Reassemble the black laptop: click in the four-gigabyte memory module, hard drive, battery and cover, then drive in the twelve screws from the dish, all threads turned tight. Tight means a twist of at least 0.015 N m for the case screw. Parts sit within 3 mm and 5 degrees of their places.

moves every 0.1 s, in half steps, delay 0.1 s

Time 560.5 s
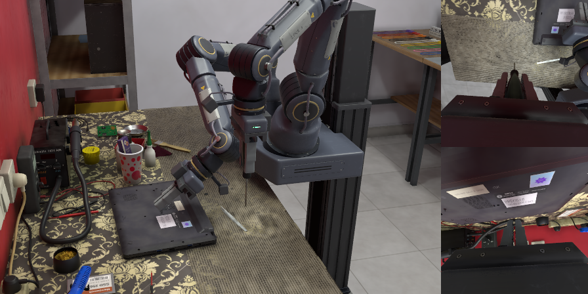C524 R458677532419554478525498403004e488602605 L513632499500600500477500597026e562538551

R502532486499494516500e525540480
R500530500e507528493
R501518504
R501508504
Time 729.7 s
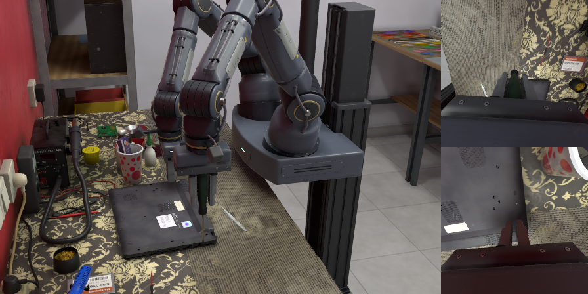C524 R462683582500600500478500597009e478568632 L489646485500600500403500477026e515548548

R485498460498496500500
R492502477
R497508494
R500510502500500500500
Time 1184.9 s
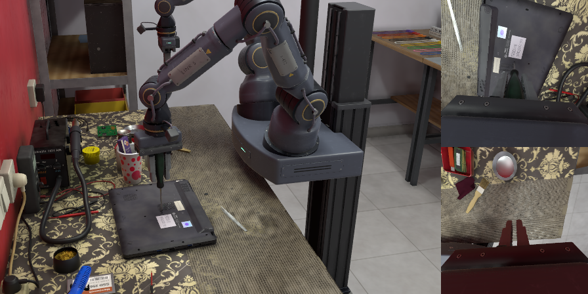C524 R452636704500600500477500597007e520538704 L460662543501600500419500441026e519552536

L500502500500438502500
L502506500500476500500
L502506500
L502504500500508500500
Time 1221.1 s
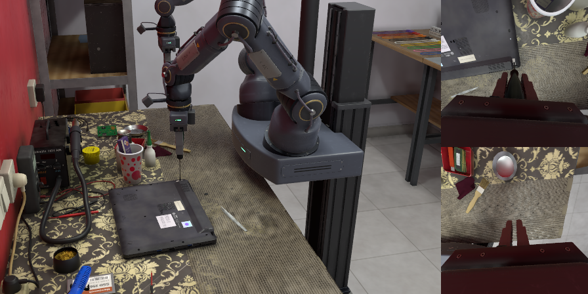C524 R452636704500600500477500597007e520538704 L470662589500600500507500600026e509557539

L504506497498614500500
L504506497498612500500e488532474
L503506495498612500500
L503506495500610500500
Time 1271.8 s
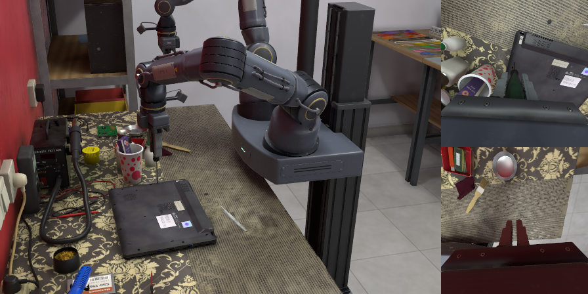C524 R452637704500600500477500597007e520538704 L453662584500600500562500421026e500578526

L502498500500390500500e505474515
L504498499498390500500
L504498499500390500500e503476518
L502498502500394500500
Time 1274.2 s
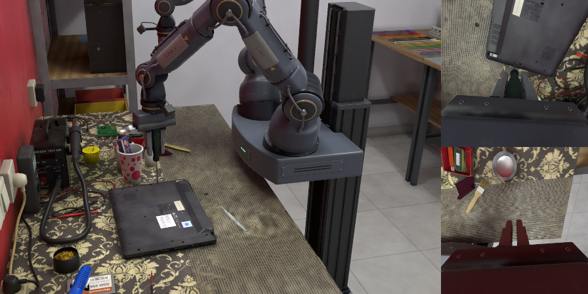C524 R452637704500600500477500597007e520538704 L453662584500600500413500450026e505551557

L502504500500508500500
L504506499500546500500e495512481
L504506499500586502500
L504506499502608500500
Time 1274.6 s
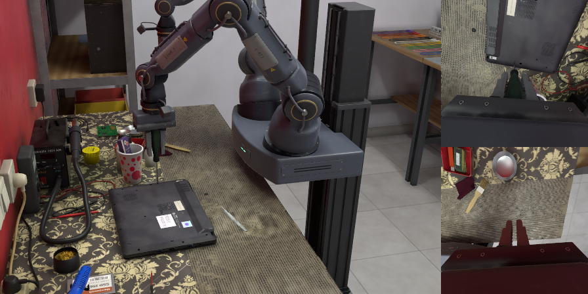C524 R452637704500600500477500597007e520538704 L453663584500600499402500479026e504553554

L504506499500612500500
L504506499500612500500e492522465
L504506497500612500500
L504506497502612498500
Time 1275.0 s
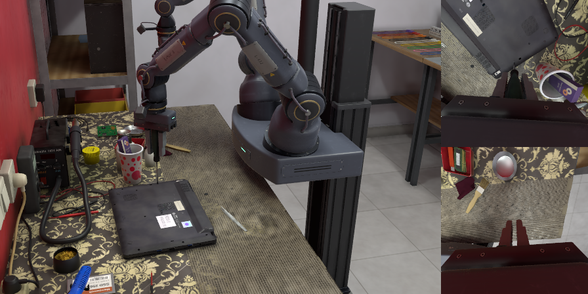C524 R452636704500600500477500597007e520538704 L453663585500600499418500557026e503557548

L504506497500610500500
L504506497500612500500e493524469
L504506497500614500500
L504506497500610498500
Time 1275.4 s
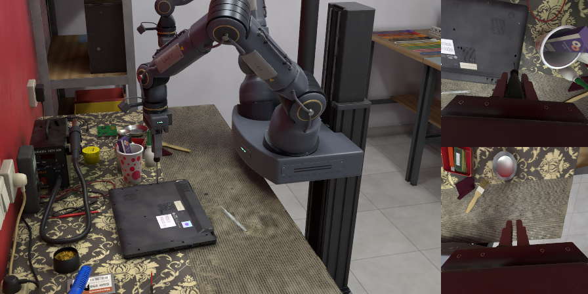C524 R452636704500600500477500597007e520538704 L454663584500600500486500599026e503561541

L504506497500610500500e493528471
L504506497500610500500
L503506495500610498500
L501506496500610498500e491532473
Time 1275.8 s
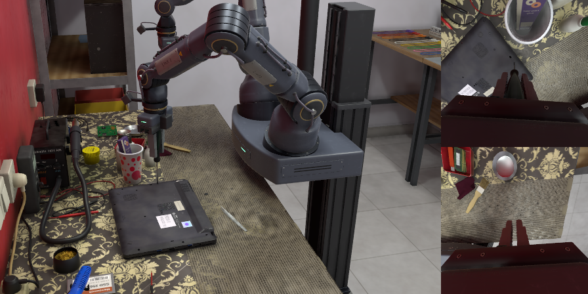C524 R452637704500600500477500597007e520538704 L454663584500600500561500579026e502565536

L501506496500614500500
L502506498500610500500
L502506498500612500500e492532477
L502506498500612500500
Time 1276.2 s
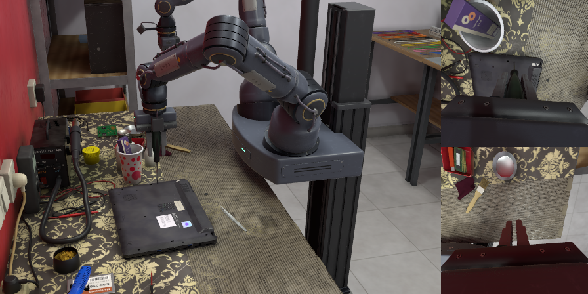C524 R452636704500600500477500597007e520538704 L454663584500600500600500510026e501571531

L502506498500614500500
L502506498500610500500e492534479
L500506498500612498500
L500506498500610498500
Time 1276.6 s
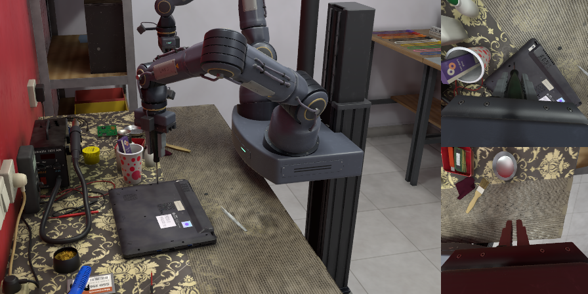C524 R452636704500600500477500597007e520538704 L453663584500600500581500441026e500575528

L502506500500610500500e493534483
L502506500500612500500
L502506500500610500500
L502506500502612500500e495532485
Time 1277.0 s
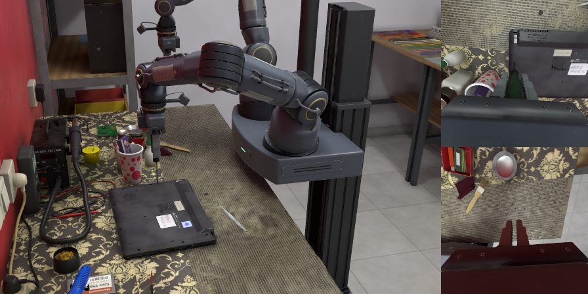C524 R452636704500600500477500597007e520538704 L453663584500600499503499400026e499582525

L502506500502604500500
L502506500500568500500
L502506498500526500500
hold
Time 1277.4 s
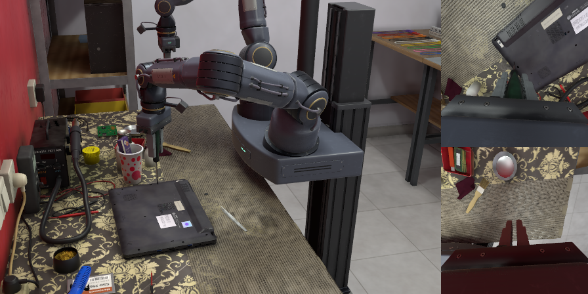C524 R452636704500600500477500597007e520538704 L453663584500600500455500411026e498585523

hold
L502500498
L502494498500494500500
L504492497500456500500e503492504
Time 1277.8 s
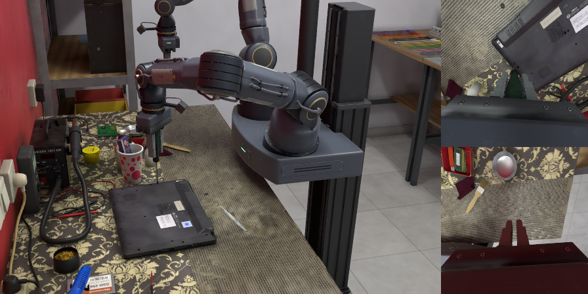C524 R452637704500600500477500597007e520538704 L453663584500600500457500410026e498585523

L504494499500414500500e503486506
L502498500500396500500
L502498498500392500500
L502498500498392500500e504474513
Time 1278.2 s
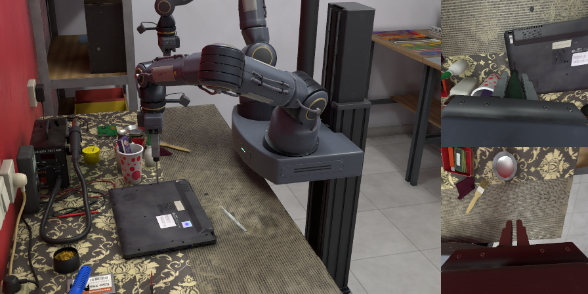C524 R452636704500600500477500597007e520538704 L453662584500600500526500403026e499580525

L504498499498392500500
L504498499500390502500
L504498499500390502500e506474513
L504498499500392500500
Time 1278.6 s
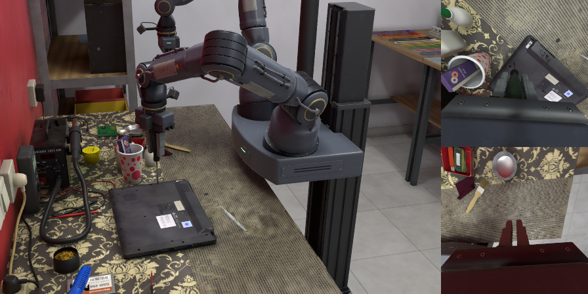C524 R452636704500600500477500597007e520538704 L454662584500600500588500453026e501575528

L502498500500390500500
L502498500500390500500
L502498502500392500500e503480518
L502498502500392500500
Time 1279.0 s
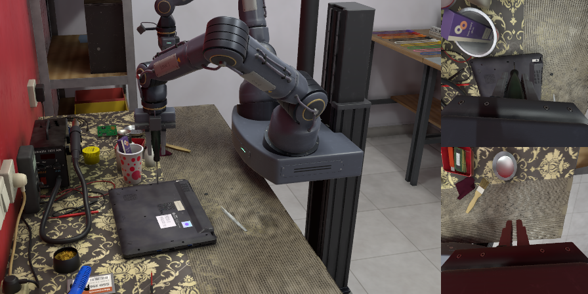C524 R452637704500600500477500597007e520538704 L454662584500600500595500532026e502569532

L502500502500390500500
L502498502500390500500
L502498502500390500500e504478522
L502498500500390500500
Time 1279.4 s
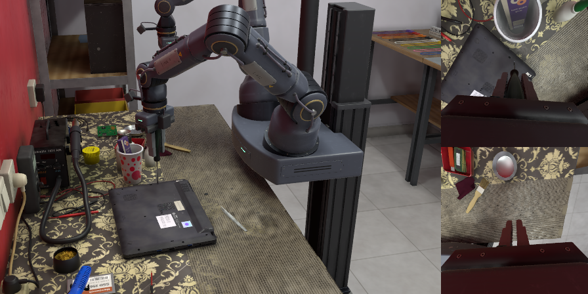C524 R452636704500600500477500597007e520538704 L454662584500600500542500591026e503564538

L502498500500390500500
L502498502500390502500e504480524
L500498502500390502500
L500500500500390500500
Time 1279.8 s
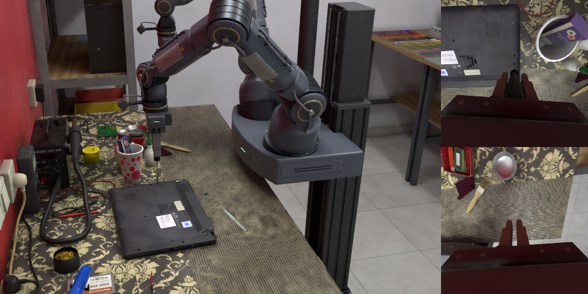C524 R452636704500600500477500597007e520538704 L454662584500600500462500593026e504559543

L500498500500392500500
L500498500500390500500e502484526
L502498500500392500500
L502498500500390500500
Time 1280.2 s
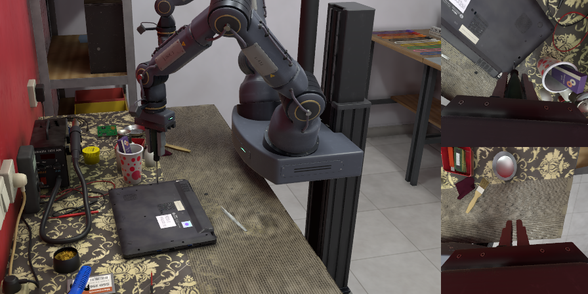C524 R452637704500600500477500597007e520538704 L453662584500600500411500545026e504556548

L502498500500394500500
L500498500500392502500e503488528
L500500498500396502500
L502502498500436500500
